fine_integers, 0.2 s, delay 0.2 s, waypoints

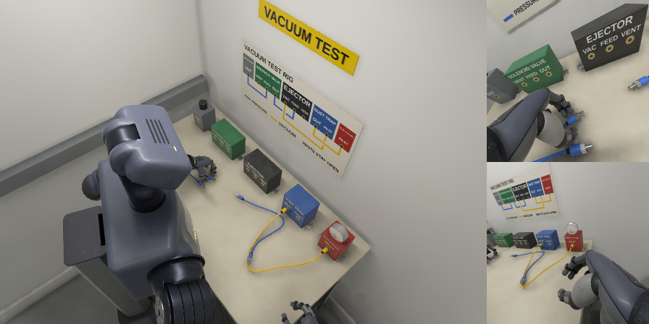R 350 -232 133, -18 72 -67, 93 35 13, 26, tips 15 26 125, 24 67 125, 6 68 125, -10 40 66, -21 39 60. L 262 427 16, 11 -15 -98, -83 -56 0, 26, tips 15 -26 124, 24 -67 125, 6 -67 124, -10 -40 66, -21 -39 59. Base. Camera 117 -436 1246, 20 57 -79, 95 -33 1
35019,-23169,13256,-13219,-20329,-7384,2632,1481,2598,12452,2381,6701,12523,613,6760,12508,-971,4023,6610,-2144,3889,5964,26231,42673,1563,26915,-14301,2538,2575,1480,-2625,12415,2364,-6720,12533,619,-6680,12446,-995,-4022,6577,-2138,-3906,5939,0,0,0

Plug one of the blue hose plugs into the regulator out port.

35003,-23161,13277,-13387,-20310,-7439,2592,1518,2581,12406,2381,6714,12526,597,6691,12518,-972,4025,6613,-2123,3888,5970,26191,42646,1473,26891,-14282,2587,1670,1480,-3025,12415,2364,-6320,12533,619,-6252,12567,-995,-4021,6584,-2115,-3889,5873,-8,1,-5
